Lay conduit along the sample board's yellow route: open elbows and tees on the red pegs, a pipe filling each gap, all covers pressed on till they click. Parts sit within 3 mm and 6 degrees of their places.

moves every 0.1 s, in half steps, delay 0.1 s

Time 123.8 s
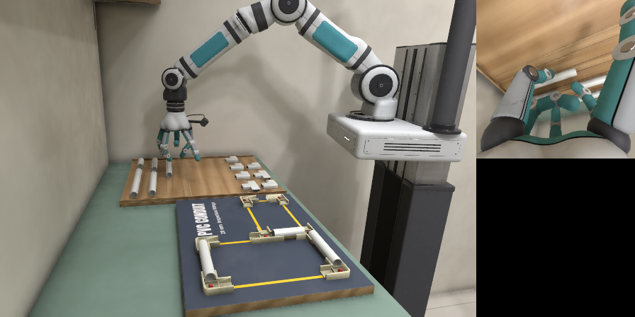C516 R449575519500600499407500462045t500483647i611464630m522530647r478530647l520506593e536456512

R473526540502528502500
R487530519502514502500
R496520506
hold
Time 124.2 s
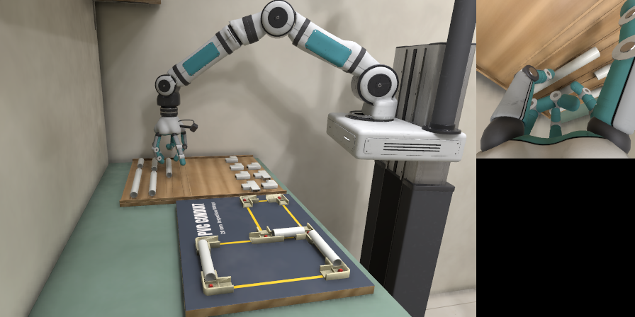C516 R443580527500600500402500480045t500483647i611464630m522530647r478530647l520506593e531465516

hold
hold
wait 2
R504498500
hold
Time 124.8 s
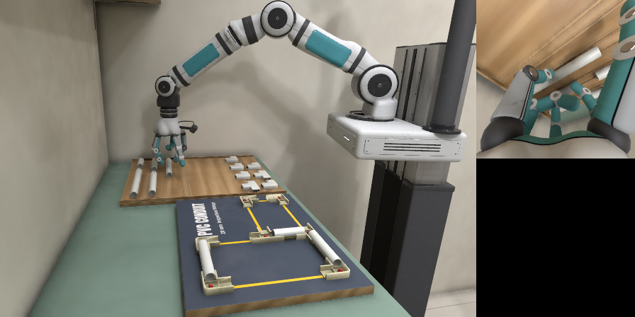C516 R443581527500600500402500479045t500483647i611464630m522530647r478530647l520506593e530466516

hold
R502498500
hold
R502500500
R502510502
R502520502
R502522502
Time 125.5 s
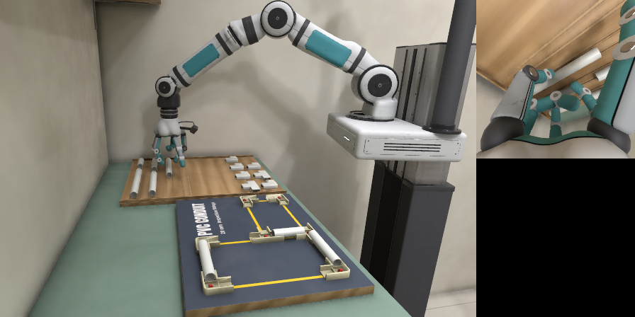C516 R443582527500600500402500479045t500483647i611464630m522530647r478530647l520506593e530466516

R502518500
R502514500
R502508500
R502502502
